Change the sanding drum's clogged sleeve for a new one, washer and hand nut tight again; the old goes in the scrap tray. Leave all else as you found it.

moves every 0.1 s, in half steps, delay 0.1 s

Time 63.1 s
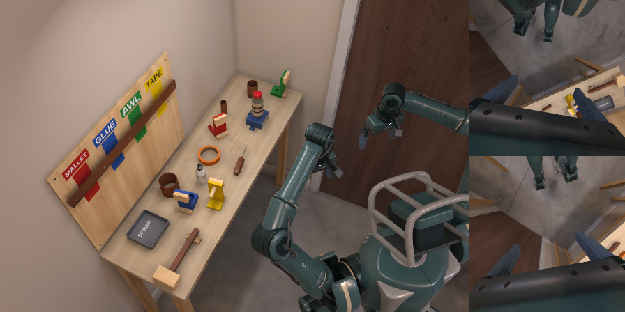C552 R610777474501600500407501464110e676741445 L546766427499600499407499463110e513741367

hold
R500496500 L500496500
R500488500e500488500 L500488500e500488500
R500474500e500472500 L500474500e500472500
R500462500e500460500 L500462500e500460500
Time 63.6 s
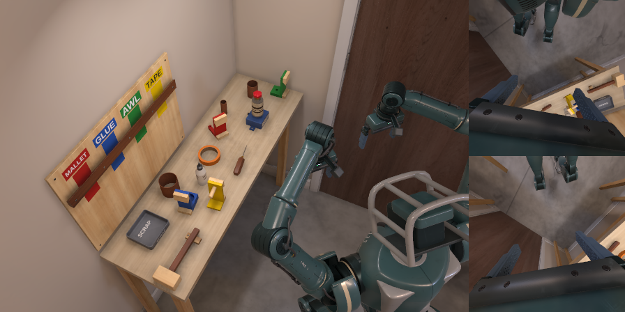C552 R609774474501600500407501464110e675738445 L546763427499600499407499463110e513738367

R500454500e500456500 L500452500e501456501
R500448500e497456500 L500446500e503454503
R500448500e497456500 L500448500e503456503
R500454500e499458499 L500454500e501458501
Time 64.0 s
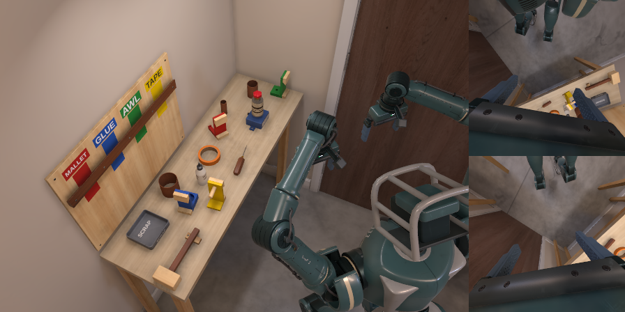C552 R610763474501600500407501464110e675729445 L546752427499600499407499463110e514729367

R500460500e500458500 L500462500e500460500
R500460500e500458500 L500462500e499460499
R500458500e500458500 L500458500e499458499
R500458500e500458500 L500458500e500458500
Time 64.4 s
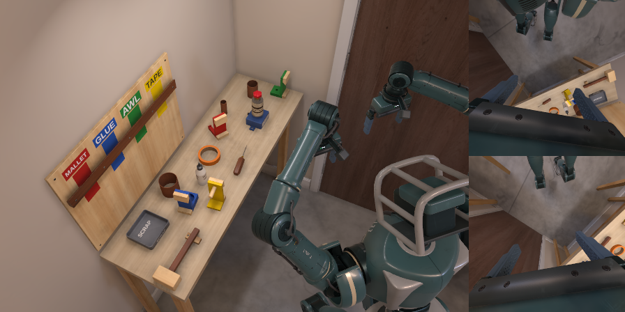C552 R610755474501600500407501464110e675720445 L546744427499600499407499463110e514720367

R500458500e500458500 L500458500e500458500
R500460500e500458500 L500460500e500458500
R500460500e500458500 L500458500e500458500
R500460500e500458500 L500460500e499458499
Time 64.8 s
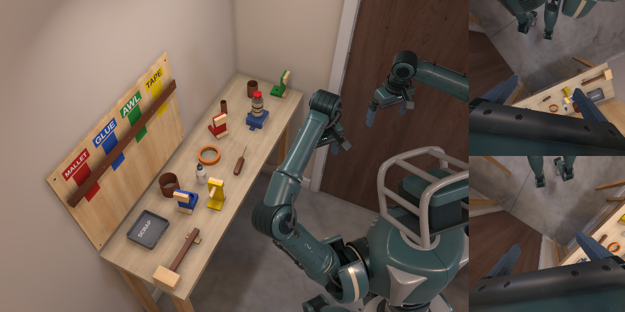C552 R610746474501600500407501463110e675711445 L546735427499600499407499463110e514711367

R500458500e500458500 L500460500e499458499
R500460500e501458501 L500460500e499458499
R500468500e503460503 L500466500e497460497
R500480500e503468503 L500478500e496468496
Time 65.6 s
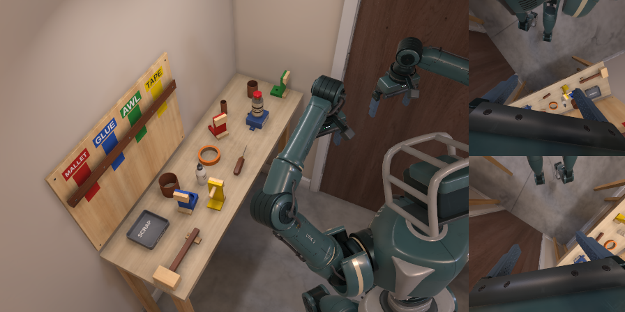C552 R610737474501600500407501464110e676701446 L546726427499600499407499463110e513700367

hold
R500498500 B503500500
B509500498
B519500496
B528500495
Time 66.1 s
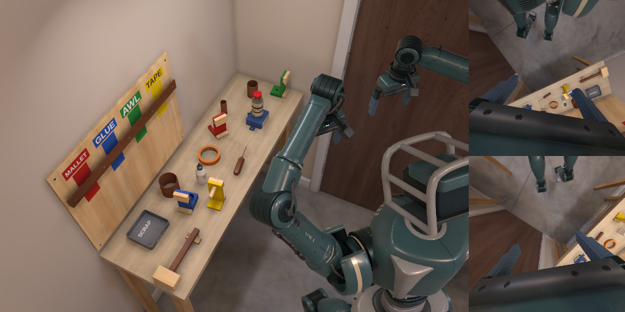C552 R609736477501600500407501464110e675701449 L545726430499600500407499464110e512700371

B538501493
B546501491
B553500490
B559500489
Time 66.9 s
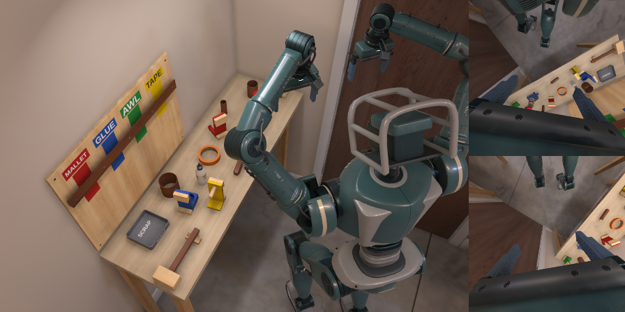C552 R599736521501600500405501470110e663701488 L532726479499600499405499469110e496700421

B572501487
B570501487
B567500487
B562500488
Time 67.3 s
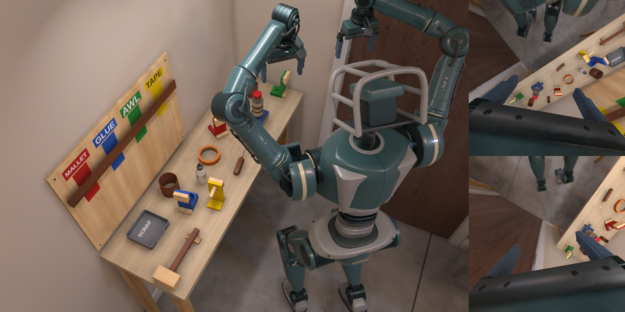C552 R593737549501600500404501473110e657701514 L525726510499600499404499473110e487700453

B558500489
B552500490
B544500492
B536500494
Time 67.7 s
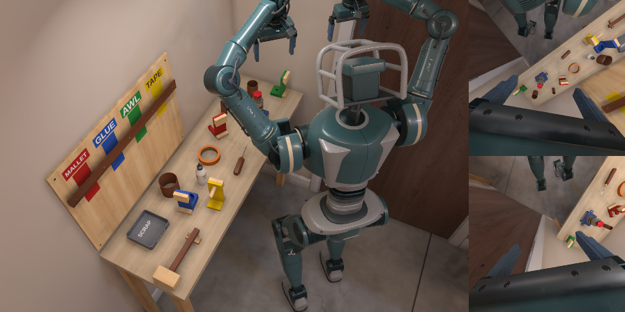C552 R591737571501600500403501476110e653701534 L522726533499600499403499476110e481700477

B527501495
B518501496
B508500498
hold
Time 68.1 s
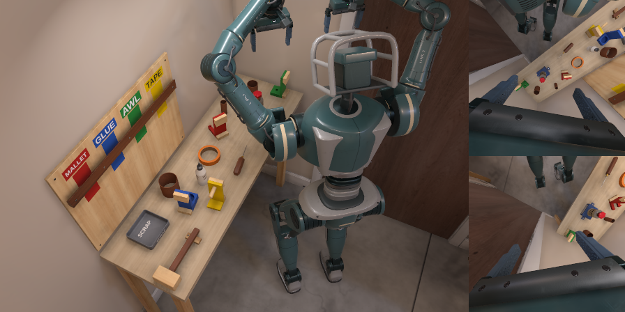C552 R590737579501600500403501477110e651701541 L520726542499600499403499477110e479700487

hold
hold
hold
hold
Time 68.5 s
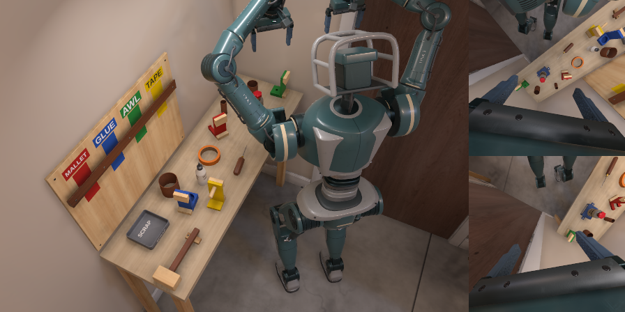C552 R590736578501600500403501477110e651701541 L520726541499600499403499477110e479700486

hold
hold
hold
L498518509500504500460
L495540517500510500460
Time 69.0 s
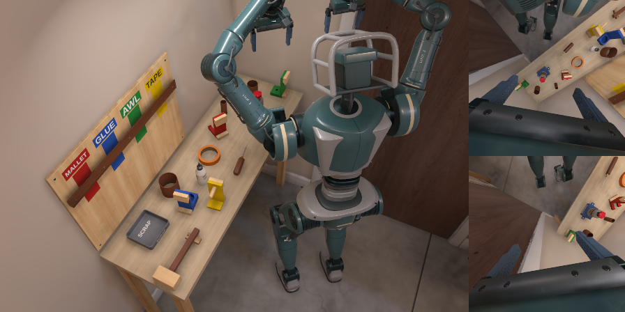C552 R590736578501600500403501477110e651701541 L520726541499600500403499477110e479701487

L493564529500516500460
L492580536500520500465e477524522
L490590540500524500500e477526525
L490592540501524499500e476528529
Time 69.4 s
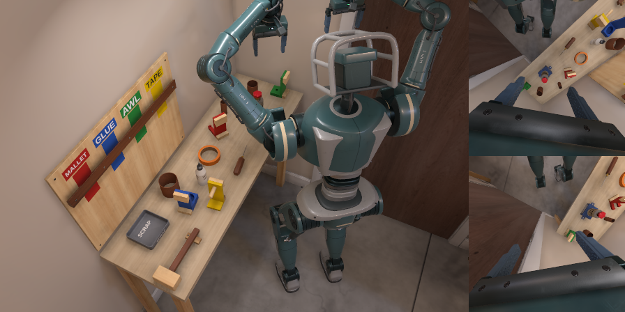C552 R590737579501600500403501477110e651701541 L519740548499600499401499489076e474705492

L489594542501524499500e477530534
L489594542500524500500e480530536
L492594541500524500500e485532537
L492594541500524500500e486532539
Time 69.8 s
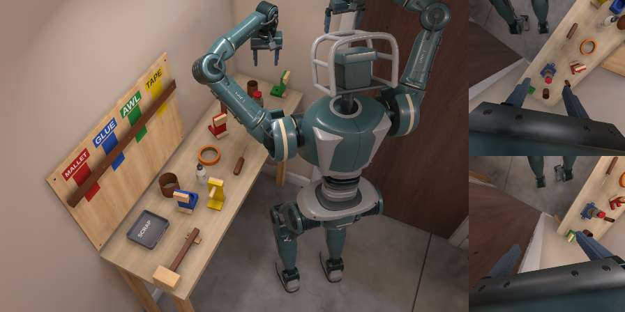C552 R590736578501600500403501477110e651701541 L517760556499600499400499508064e470712499

L489594542501524499500e488534540
L489592542501524499500e484544545
L489594542500522500500e482556549
L489594542501522501500e488552546
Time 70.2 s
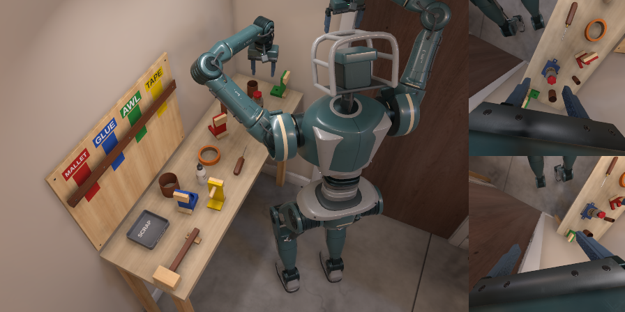C552 R590736578501600500403501477110e651701541 L515780565500600499403500525064e467721509

L492590541503522500500e496544540
L492584539501522499500e499540537
L493570531501518499500e496542531
L494552521500514500500e492540523
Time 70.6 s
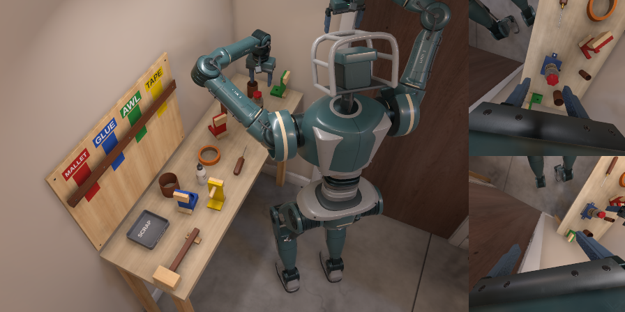C552 R590736578501600500403501477110e651701541 L513799573500600499409500540064e466730517

L498526511e493530513
L499508504e497510503
hold
hold
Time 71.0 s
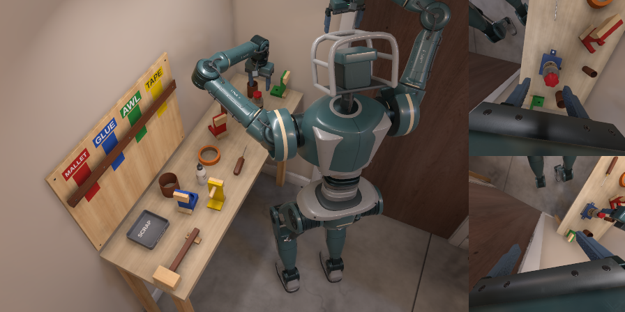C552 R590736578501600500403501477110e651701541 L512804575500600499410500545064e465734519

hold
hold
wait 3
L496518510500502500500
L491538519500504500500
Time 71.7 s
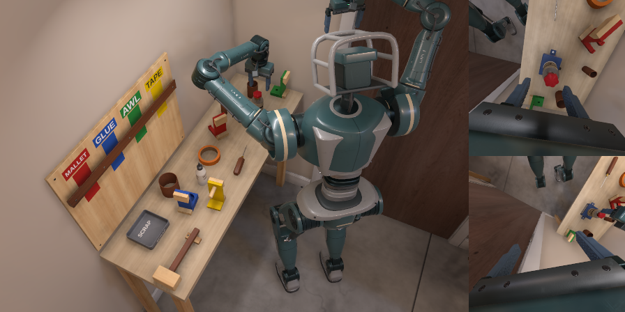C552 R590736578501600500403501477110e651701541 L512805576500600500411500545064e465734519

L491558519
L492568512
L495560506
L497542503
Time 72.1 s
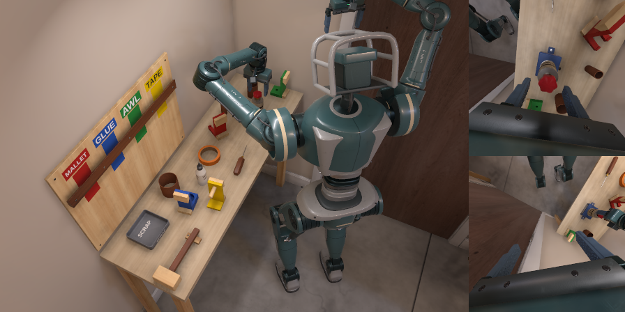C552 R590736578501600500403501477110e651701541 L510818579500600499411500546064e465741523

L501520501
hold
L500500500
hold
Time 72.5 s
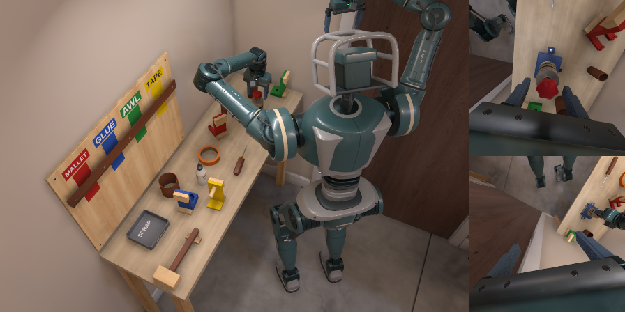C552 R590736578501600500403501477110e651701541 L510820579500600500411500546064e465742524

L500500500500502500464
hold
hold
hold
hold
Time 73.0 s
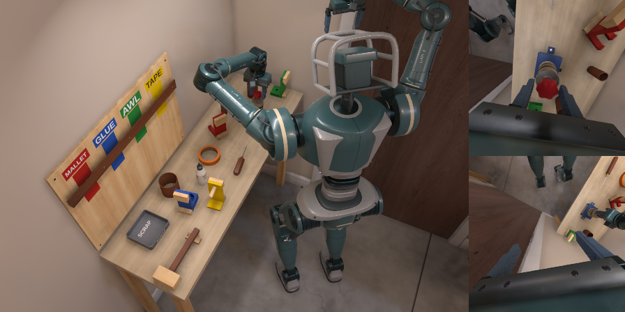C552 R590736578501600500403501477110e651701541 L510820579500600500412500547040e465742523

hold
hold
hold
L501500499500450500500e504488498
L501500499500400500500
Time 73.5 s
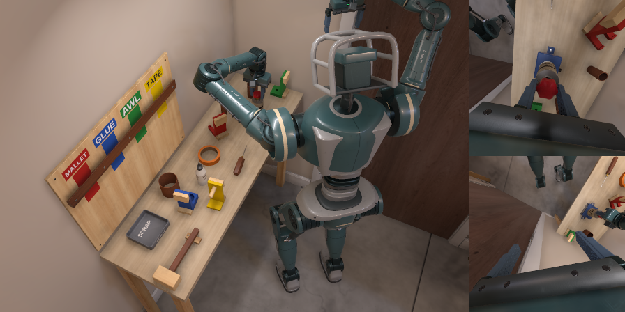C552 R590736578501600500403501477110e651701541 L510820579500600500410500544039e466741523

L501500499500378500500e508480500
L501500499499378499500
L501500499499378499500
L503500500499376499500e500500500
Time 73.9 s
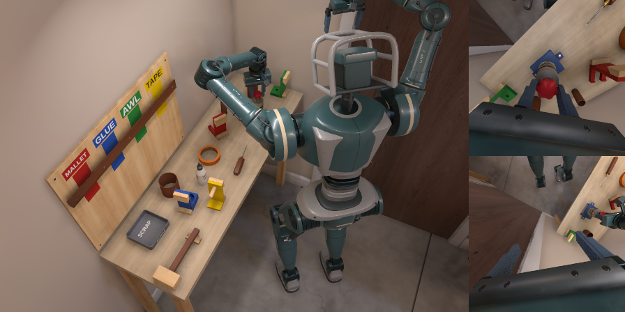C552 R590736578501600500403501477110e651701541 L510820579499600500408500461039e467738524

L503500500499376499500
L503500500500376497500e499500499
L503500500500378497500e496504499
L503500500500376497500
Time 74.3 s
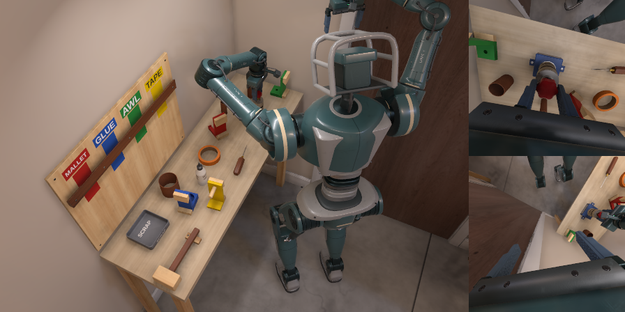C552 R590736578501600500403501477110e651701541 L510820579499600500473500404039e467738524

L504500501500376497500
L504500501500376497500e499504499
L504500501500378497500
L504500501500378497500
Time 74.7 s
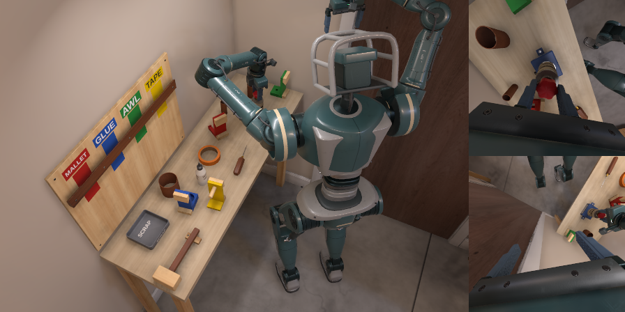C552 R590737578501600500403501477110e651701541 L510820578499600500558501419039e467738524

L503500503500376497500e497504500
L503500503501376496500
L503500503501376496500
L503500503500376497500e496506499
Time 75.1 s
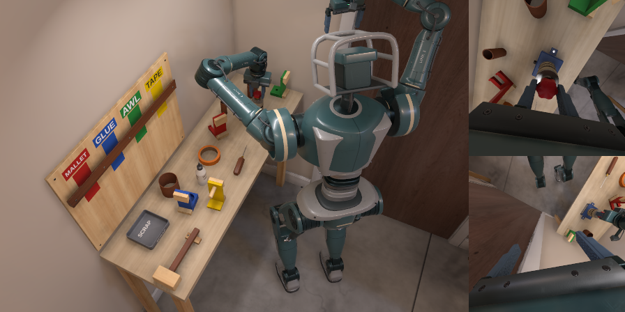C552 R590736578501600500403501477110e651701541 L510820578499600500600501494039e468737524

L503500503500378497500
L503500503501376496500
L501500501501376496500e497502497
L500500503501376496500
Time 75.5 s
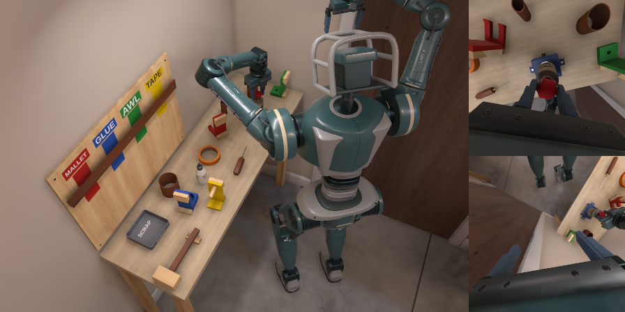C552 R590736578501600500403501477110e651701541 L510820578498600500567501574039e468737524

L501500501501378496500e494506497
L500500503501378499500e494506497
L501500501501378499500
L500500500501386499500
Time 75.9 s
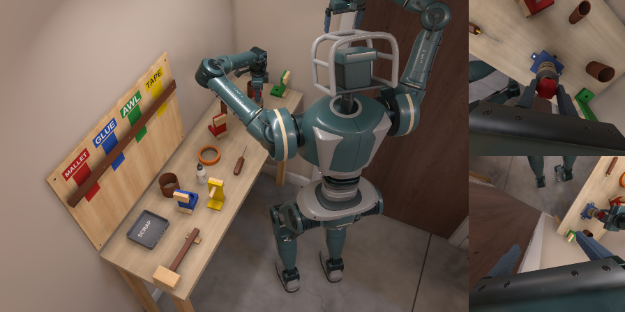C552 R590736578501600500403501477110e651701541 L510820579499600499485501599039e468738524

L500500500501426499500
L500500500501470499500
hold
hold
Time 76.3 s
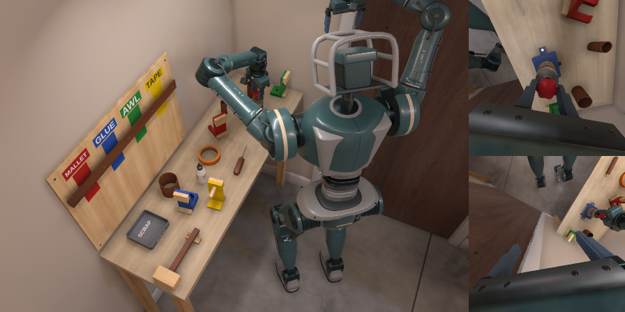C552 R590736578501600500403501477110e651701541 L510820579500600500444500583039e468736524

L500500500500550500510
L500500500503600500500
L500500500503622500500
L500500500501622501500e493514499
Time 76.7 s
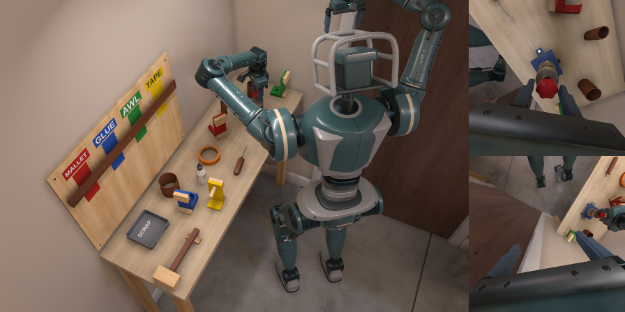C552 R590736578501600500403501477110e651701541 L510820579500600500486500599049e466739523

L500500500501622501500
L500500500501624501500
L499500499500624500500e494512500
L499500501500622500500
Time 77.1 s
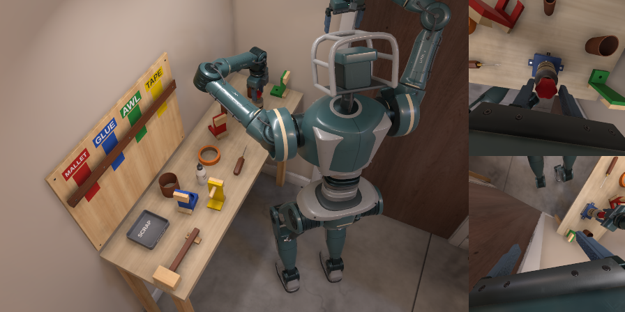C552 R590736578501600500403501477110e651701541 L510820579500600500569500573049e465742523

L500500500501622501500
L500502500501622501500
L500500500503624500500e496510499
L500500500500622500500
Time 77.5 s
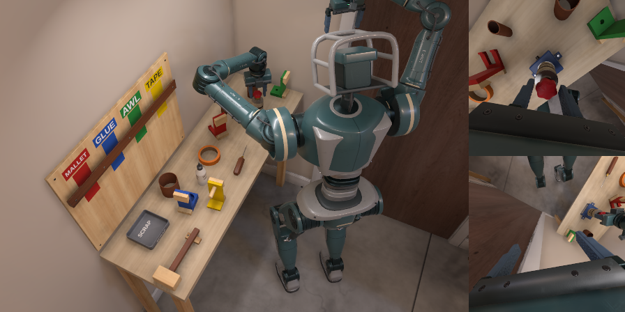C552 R590736578501600500403501477110e651701541 L510820579500600500600500493049e464745523

L500500500501622501500
L500500500501622501500
L500500500500624500500e497510500
L500500500500624500500
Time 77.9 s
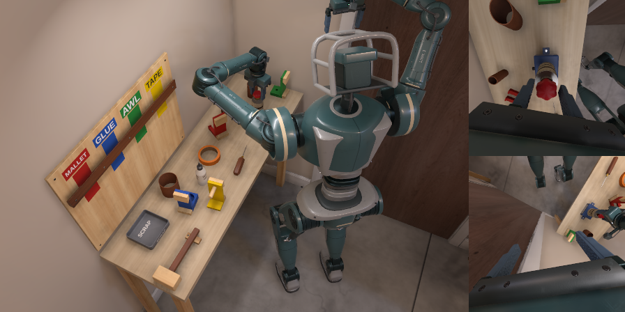C552 R590736578501600500403501477110e651701541 L510820579500600500557500418049e463748523

L500500500501622499500
L500500500503622500500e497504497
L500500500501622501500
L500500500501624501500
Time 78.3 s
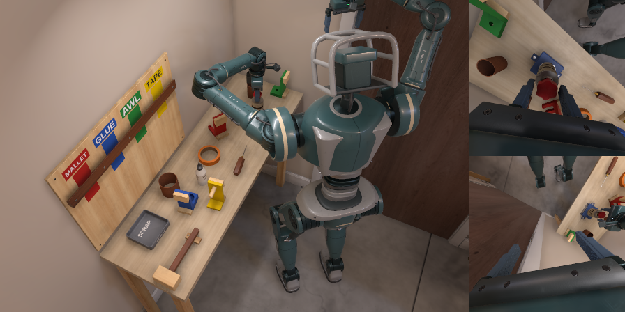C552 R590736578501600500403501477110e651701541 L510820579500600500472500404049e463749523

L500500500501624501500
L500500500501624501500e499508501
L500500500500622500500
L500500500500622500500
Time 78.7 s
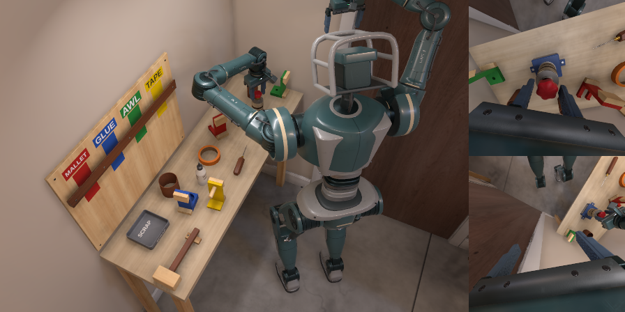C552 R590736578501600500403501477110e651700541 L510820579500600500408500461049e462751523

L500502500501622501500e499504499
L500500500501614501500
L500500500501574501500
hold
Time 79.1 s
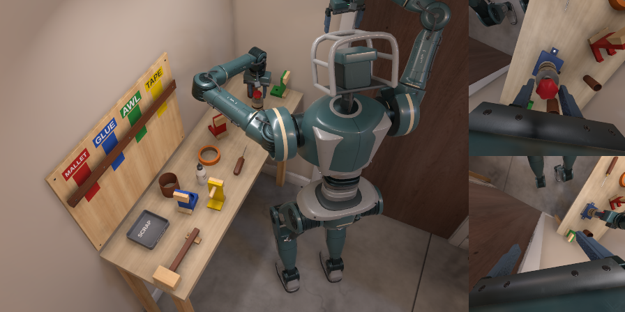C552 R590736578501600500403501477110e651701541 L511820579500600500409500542049e462753523

L500500500500504500500
hold
L500500500500492500479
L500500500500450500500
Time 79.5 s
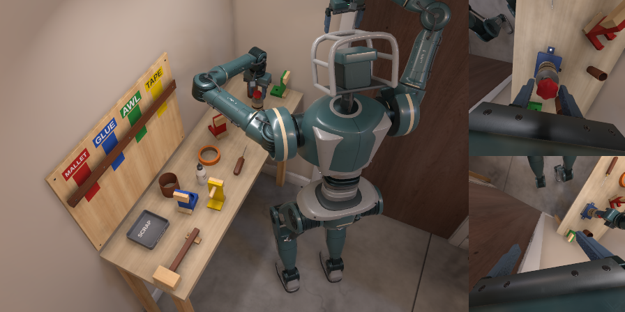C552 R590736578501600500403501477110e651701541 L510820579500600500411500546049e462753523

L500500500499406499500
L500500500499382499500e501488499
L501500499499378499500
L501500499499378499500
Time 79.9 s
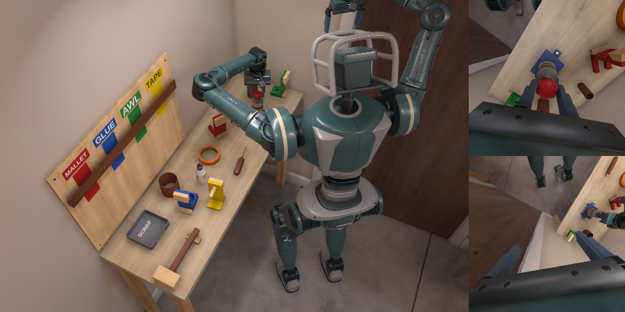C552 R590736578501600500403501477110e651701541 L510820579499600500402499481039e462751523

L501500499500378497500
L501500499500376497500e501490499
L503500500498376496500
L503500500498378496500
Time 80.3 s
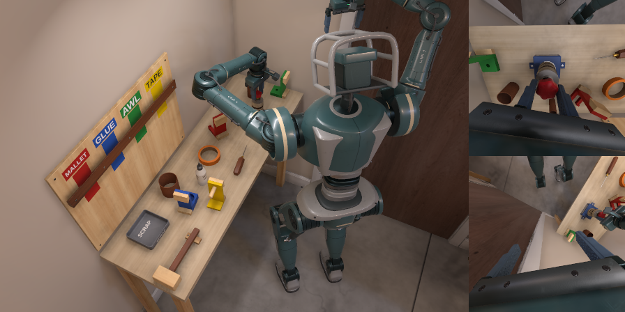C552 R590736578501600500403501477110e651701541 L510820579499600500453500412039e463749523

L503498500500378497500
L503498500499376499500e503488500
L503498500499376499500
L503498500500378497500
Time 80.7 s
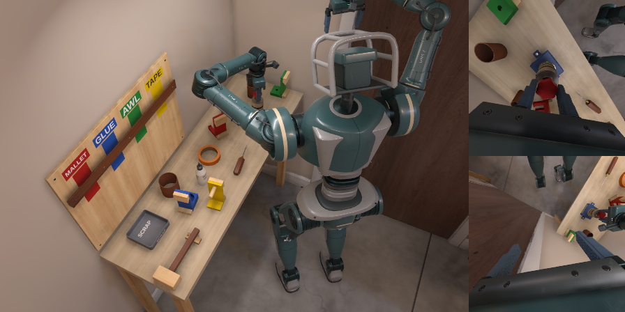C552 R590736578501600500403501477110e651701541 L510820579499600500539500408039e463747523

L501498501500376497500e504490501
L501498501500376497500
L501498501500376497500
L501498501498378496500e506484500
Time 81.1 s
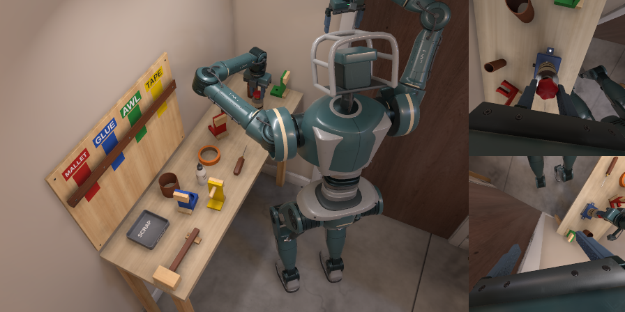C552 R590736578501600500403501477110e651701541 L510820579499600500596501472039e464745523

L501498501498378496500
L501498501500376497500
L501498501500376497500
L501498501500376497500
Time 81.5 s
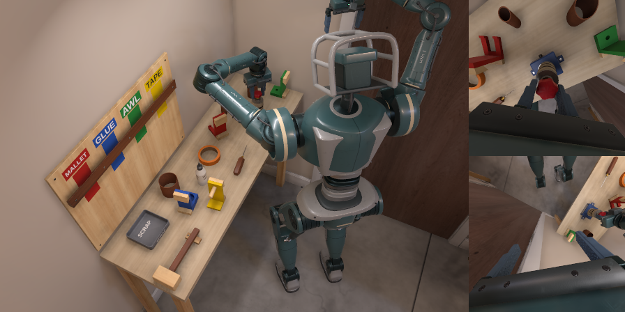C552 R590736578501600500403501477110e651701541 L510820579499600500582501557039e465742523

L501498501500378497500e504484498
L501498501500378497500
L501498501500376497500
L501498501501376499500
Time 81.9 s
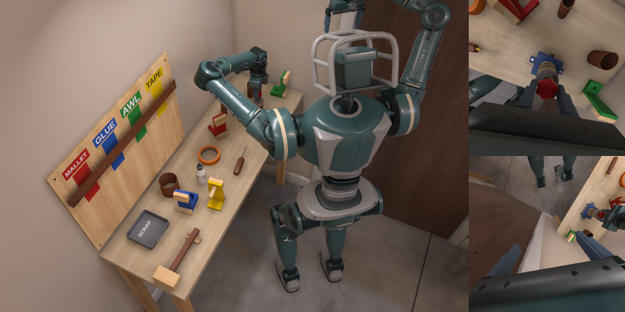C552 R590736578501600500403501477110e651700541 L510820579499600499507501600039e467739524

L501500501501386499500e510480498
L501500501501426499500
L500500500501472499500
hold
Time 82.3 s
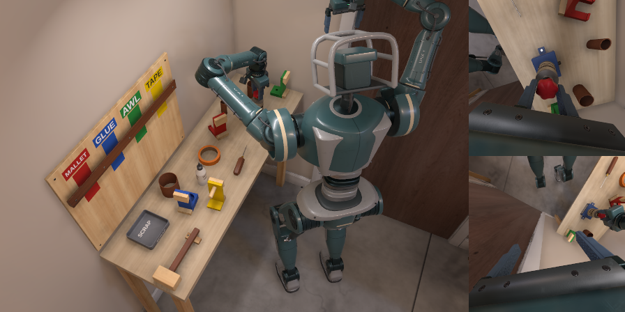C552 R590736578501600500403501477110e651701541 L510820579500600500445500583039e468736523

L500500500500500500500
hold
hold
L500500500500550500510
L500500500500600500500
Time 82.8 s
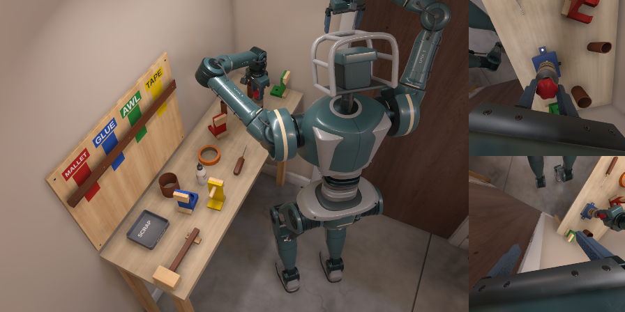C552 R590736578501600500403501477110e651701541 L510820579500600500447500585039e468737523

L500500500501620501500
L500500500503622500500
L500500500501624501500e493512499
L500500500501624501500
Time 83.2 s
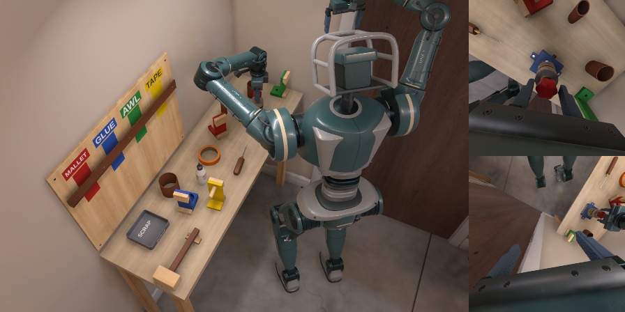C552 R590736578501600500403501477110e651701541 L510820579500600500531500595049e466741523

L500500500501622501500
L499500499500622500500
L500500500500622500500e496510499
L500500500501622501500
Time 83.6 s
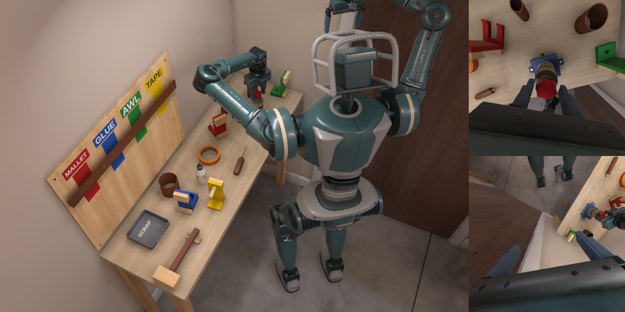C552 R590736578501600500403501477110e651701541 L510820579500600500593500537049e464744523

L500500500501624501500
L500500500501624501500
L500500500501622499500e496508499
L500500500500622500500
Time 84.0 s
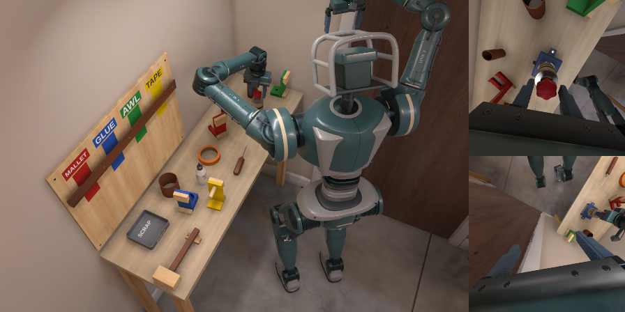C552 R590736578501600500403501477110e651701541 L510820579500600500587500451049e463747523

L500500500501622501500
L500502500501624501500
L500500500501624501500e496504496
L500500500500622500500
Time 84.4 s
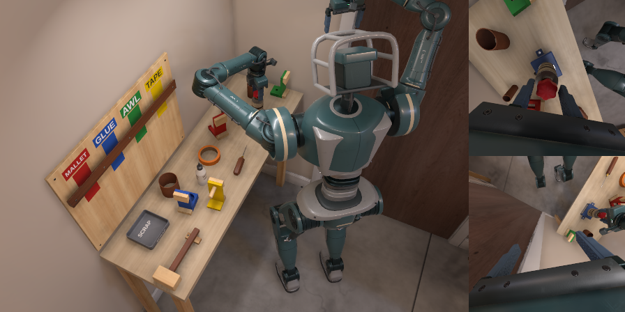C552 R590736578501600500403501477110e651701541 L510820579500600500516500401049e463749523

L500498500500622500500
L500500500500622500500
L500500500503622500500e497504497
L500500500503622500500
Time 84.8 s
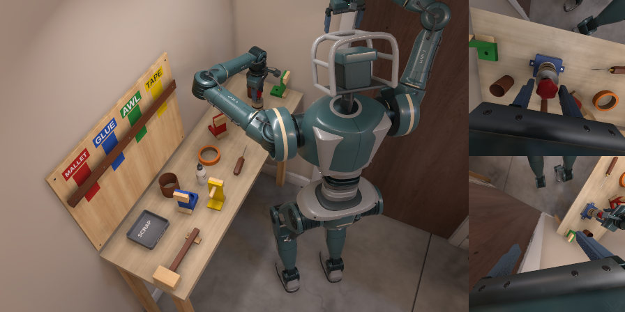C552 R590736578501600500403501477110e651701541 L510820579500600500434500425049e462750523

L500500500501622501500
L500502500501624501500
L500500500501624501500e499502499
L500500500501616501500
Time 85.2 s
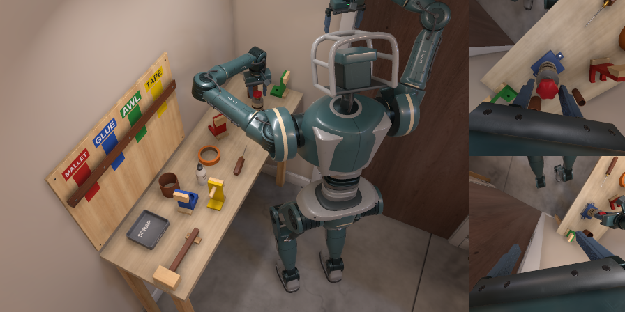C552 R590736578501600500403501477110e651701541 L510820579500600501400500505049e462752523

L500500500500572500500
L500500500499528501500
hold
L500500500
